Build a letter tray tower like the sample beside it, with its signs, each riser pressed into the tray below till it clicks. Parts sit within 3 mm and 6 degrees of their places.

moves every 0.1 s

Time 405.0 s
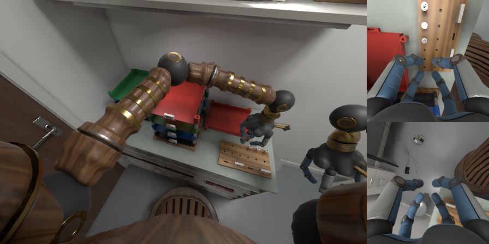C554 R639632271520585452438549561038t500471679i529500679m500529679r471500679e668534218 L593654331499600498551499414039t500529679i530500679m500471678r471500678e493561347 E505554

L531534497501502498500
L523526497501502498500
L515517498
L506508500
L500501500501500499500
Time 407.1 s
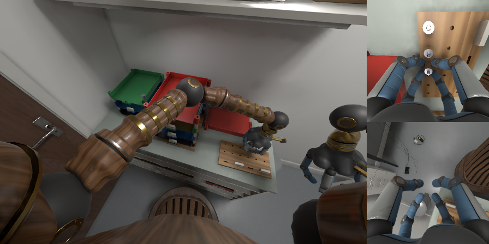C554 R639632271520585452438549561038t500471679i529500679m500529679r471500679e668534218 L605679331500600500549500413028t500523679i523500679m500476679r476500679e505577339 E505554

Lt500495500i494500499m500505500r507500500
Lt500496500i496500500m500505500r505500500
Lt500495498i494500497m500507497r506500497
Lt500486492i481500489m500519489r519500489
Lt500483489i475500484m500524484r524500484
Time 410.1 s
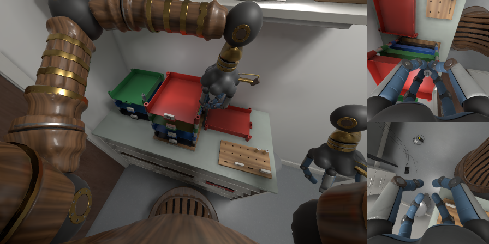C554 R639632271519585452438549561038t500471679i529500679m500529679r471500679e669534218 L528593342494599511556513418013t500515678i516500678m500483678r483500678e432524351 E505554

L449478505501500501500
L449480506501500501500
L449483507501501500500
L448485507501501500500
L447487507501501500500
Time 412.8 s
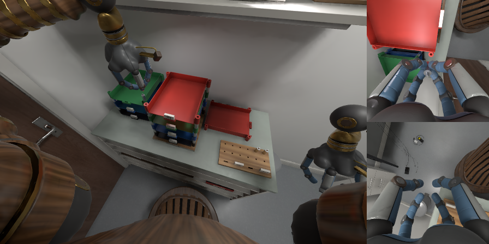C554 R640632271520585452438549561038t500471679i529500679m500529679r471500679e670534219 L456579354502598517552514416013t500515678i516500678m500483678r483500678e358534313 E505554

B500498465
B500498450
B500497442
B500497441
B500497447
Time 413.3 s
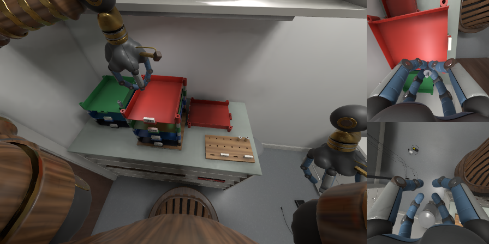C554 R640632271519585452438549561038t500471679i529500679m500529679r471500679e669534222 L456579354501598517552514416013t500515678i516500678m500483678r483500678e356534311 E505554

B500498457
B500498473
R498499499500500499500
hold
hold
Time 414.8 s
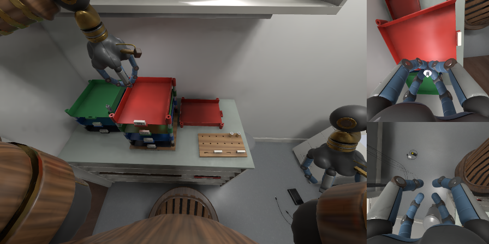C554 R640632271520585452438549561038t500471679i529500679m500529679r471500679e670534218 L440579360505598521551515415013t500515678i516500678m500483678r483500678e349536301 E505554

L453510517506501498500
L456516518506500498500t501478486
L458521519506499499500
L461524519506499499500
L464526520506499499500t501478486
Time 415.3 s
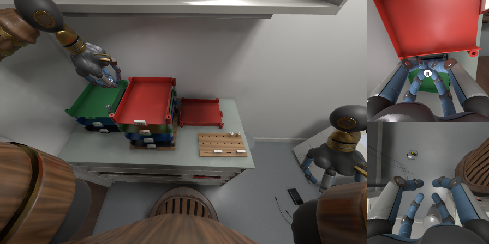C554 R640632271520585452438549561038t500471679i529500679m500529679r471500679e670534218 L417590371509595531551522417013t500515678i516500678m500483678r483500678e338554284 E505554

L467529522506498499500t501478486
L470531524506497499500t501478486
L473531527504497499500t501478486
L476530530502497500500t501478486
L480528535501497500500t501478486
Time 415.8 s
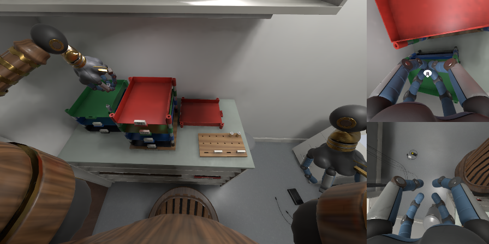C554 R640632272520585452438549561038t500471679i529500679m500529679r471500679e670534219 L401607387510592537556526421013t500515678i516500678m500483678r483500678e336570279 E505554

L483526539499496500500t501478486
L487522542496496500500t501478486
L490518545493496501500t501478486
L494514548491495501500t501478486
L497511549490495502500t501478486e529491555
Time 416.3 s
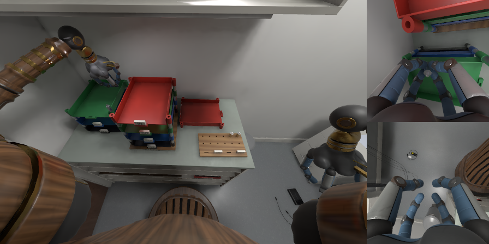C554 R640632271520585452438549561038t500471679i529500679m500529679r471500679e670534218 L394618411508597525562515423013t500515678i516500678m500483678r483500678e343570298 E505554

L499507548490495502500t501478486e535489558
L501506547490495502500t501478486e540487557
L502504543490495503500t501478486e544488554
L503502539491496504500t501478486
L504502534492496503500t501478486
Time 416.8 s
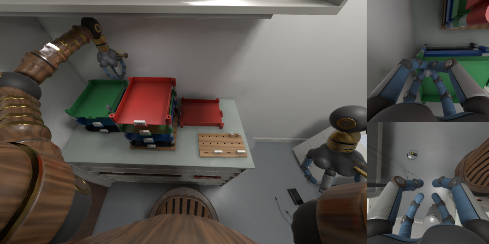C554 R640632271520585452438549561038t500471679i529500679m500529679r471500679e670534218 L393622434503600505568502426013t500515678i516500678m500483678r483500678e365565327 E505554

L504502529494497503500t501478486
L503501521496498503500t501478486
L502499510t501478486
Lt502478486
Lt502478486
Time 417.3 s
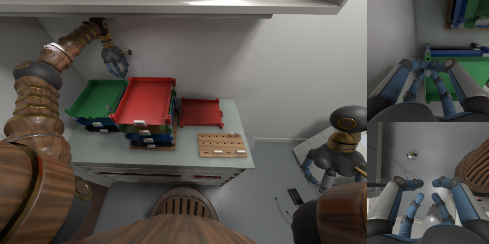C554 R640632271520585452438549561038t500471679i529500679m500529679r471500679e669534217 L393623442501600500569499428013t500515678i516500678m500483678r483500678e379562338 E505554

Lt502478486
Lt502478486
Lt502478486
L502499500t502478486
L502499500t502478486
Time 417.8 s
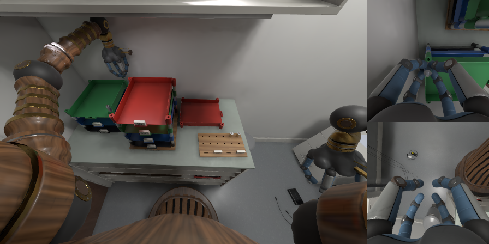C554 R640632271520585452438549561038t500471679i529500679m500529679r471500679e670534218 L394623442500600500569500428013t500515678i516500678m500483678r483500678e379562339 E505554

L501499499t502478486
Lt502478486
Lt502478486
Lt502478486
L500501498t502478486
L499504498500499500500t502478485
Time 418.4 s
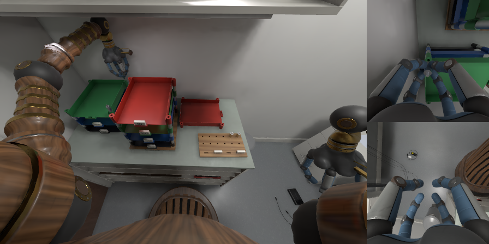C554 R640632271520585452438549561038t500471679i529500679m500529679r471500679e670534218 L394624442500600500570500428013t500515678i516500678m500483678r483500678e379562339 E505554

L498508498t502478485
L499511498t502478486
L500512498t502478486
L500512498t502478486
L500512499t502478486
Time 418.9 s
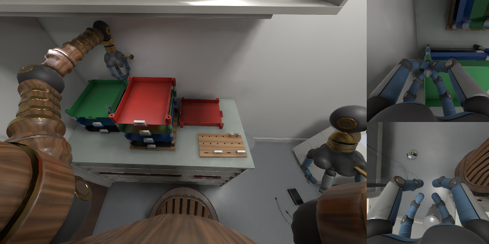C554 R640632271520585452438549561038t500471679i529500679m500529679r471500679e670534218 L394630442500600500570500429013t500515678i516501678m500483678r483500678e379565338 E505554

L500513499t502478485
L499514499t502478485m500530479
Lt500478486m500531479r531500479
hold
hold
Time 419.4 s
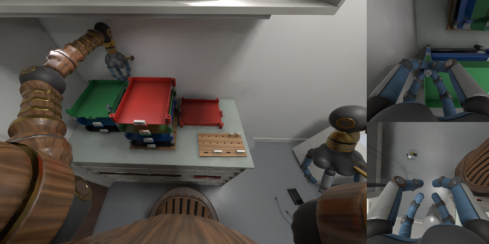C553 R640632272520585452438549561038t500471679i529500679m500529679r471500679e669534219 L394631443500600500570500429012t500516678i515501678m500484677r484500677e378566340 E505554

hold
L499508499t500488493i483500490m500516490r516500490
L499504499t500500499i499500500m500501500r501500500
L498503499t500501500i501500500m500499500r499500500
L498502499t500501500i501500500m500499500r499500500
L499491498t500501499i502500499m500498499r499500499
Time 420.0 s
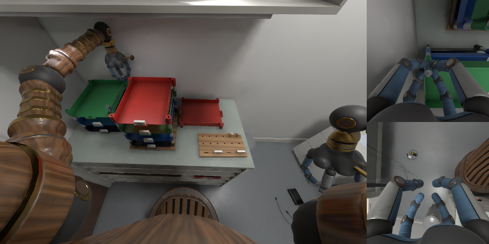C554 R640632271520585452438549561038t500471679i529500679m500529679r471500679e670534218 L394631442500600500570500429017t500519679i517501678m500482678r481501678e379566339 E505554

L499478498t500502499i502500499m500497499r498500499
L499467498t500509500i510499500m500490501r491499500
L500464496t500516500i517499501m500485502r485499501
L498476484501501499500t500513500i514499501r488500501
L495493470502502498500t500507500r492500501
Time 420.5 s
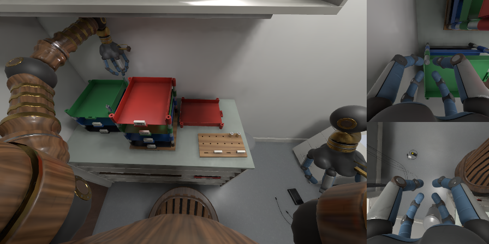C554 R640632271520585452438549561038t500471679i529500679m500529679r471500679e669534217 L394617439500600501570500428044t500533678i531500678m500470678r469500678e375559336 E505554

L492508458502503498500
L492517452503503497500e456522460
L494521449503503496500e459527456
L495520448503504496500
L497516447504504497500
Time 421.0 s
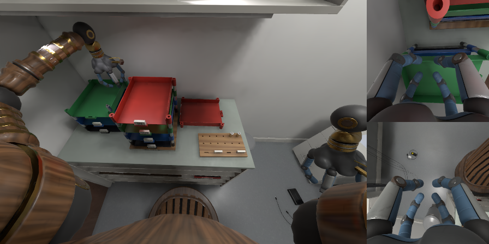C554 R640631271520585452438549561038t500471679i529500679m500529679r471500679e670533218 L391624414505600508565503424048t500534678i534500678m500467679r467500679e352568312 E505554

L499511445504503498500
L503500445505503498500
L506489447506503498500e478509452
L510478453506502499500e483504459
L514469459505501499500
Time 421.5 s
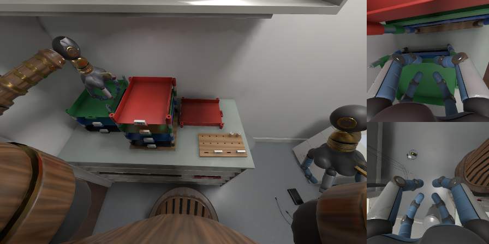C554 R640632271520585452438549561038t500471679i529500679m500529679r471500679e670534218 L394622387507598520561512422048t500534678i534500678m500466679r466500679e338574284 E505554

L518463465504501500500
L521460470504501500500
L525459473503501500500
L528459476502500500500
L532461478501500500500
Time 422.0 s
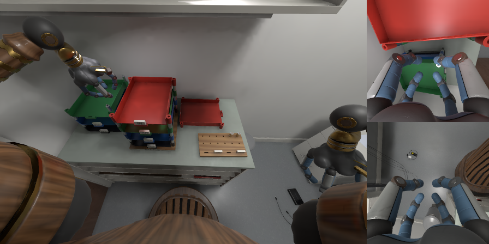C554 R640632272520585452438549561038t500471679i529500679m500529679r471500679e670534219 L406600371506596528560519422048t500534678i534500678m500466679r466500679e335563278 E505554

L536464480500500500500
L541470481499500500500
L545476482498499500500
L548482484496499499500
L551487484494499499500
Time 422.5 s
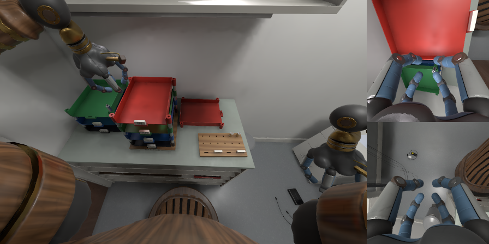C554 R640632272520585452438549561038t500471679i529500679m500529679r471500679e670534219 L429585361505597526561518423048t500534678i534500678m500466679r466500679e341546290 E505554

L552493485494499499500
L552498486493499499500
L552502486493499498500
L552505487493499498500
L552508488493499498500
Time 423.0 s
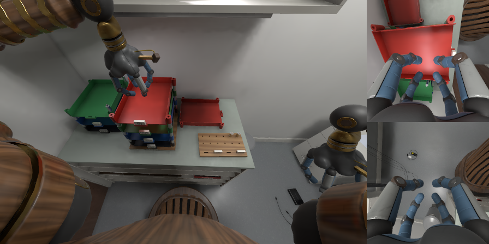C554 R640632271520585452438549561038t500471679i529500679m500529679r471500679e669534218 L458585354505599514563507423048t500534678i534500678m500466679r466500679e357534312 E505554

L551510488493499498500
L550513488493499499500
L550515488494499498500
L549517488495499498500
L547519488495499498500
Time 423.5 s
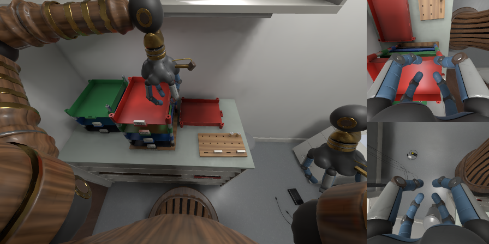C554 R640632271520585452438549561038t500471679i529500679m500529679r471500679e669534218 L486592347506600501565497424048t500534678i534500678m500466679r466500679e379532333 E505554

L546520488496499498500
L546522488496499497500
L545524488497499497500
L544526489498499498500
L543528488
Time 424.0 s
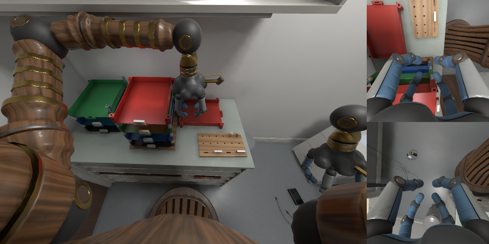C554 R640632271520585452438549561038t500471679i529500679m500529679r471500679e669533218 L512606341508600494567490426048t500534678i534500678m500466679r466500679e402536348 E505554

L542529489499499499500
L541530489
L541531489500499499500
L541532489501499499500
L541533490501499500500
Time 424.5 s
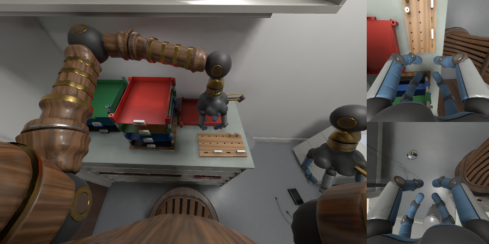C554 R640632271520585452438549561038t500471679i529500679m500529679r471500679e669533218 L536623335508599493568490428048t500534678i534500678m500466679r466500679e428544356 E505554

L540533490502499500500
L540533491502499500500
L539533490501499501500
L539534490502499501500
L540534491502499501500
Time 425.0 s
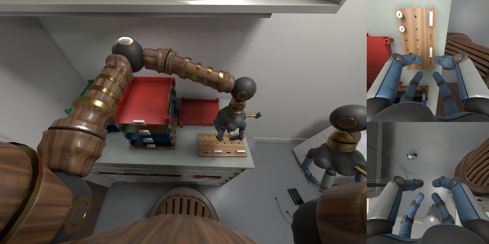C554 R639632271520585452438549561038t500471679i529500679m500529679r471500679e669533218 L559642331504600495570494429048t500534678i534500678m500466679r466500679e456553358 E505554

L540533491502500501500
L540533491502500501500
L540533491502499501500
L539532492503499501500
L535529492
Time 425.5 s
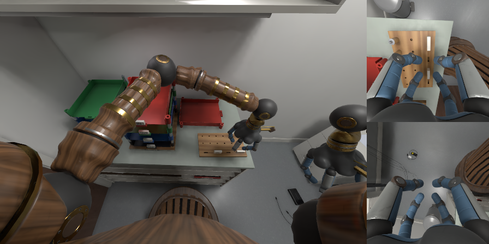C554 R639632271520585452438549561038t500471679i529500679m500529679r471500679e668533218 L581660326500600498571499430048t500534678i534500678m500466679r466500679e483564351 E505554

L527522494502500499500
L517514497
L508506498501500499500
hold
L499499500
